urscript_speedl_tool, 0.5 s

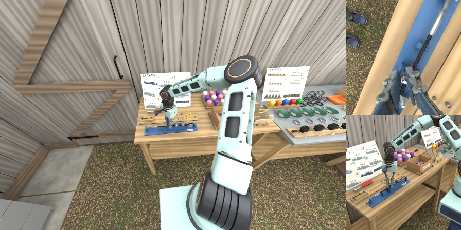R -27 644 512, 0 100 1, -71 -1 70, 12. Base. Camera 726, 0 73 69, 100 0 0

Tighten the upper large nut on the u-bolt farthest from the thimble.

speedl(in_tool([-0.009, -0.015, -0.001, -0.01, 0.01, -2.01]), a=5)
rq_move(204)
set_base([0.000, 0.000, 0.000])
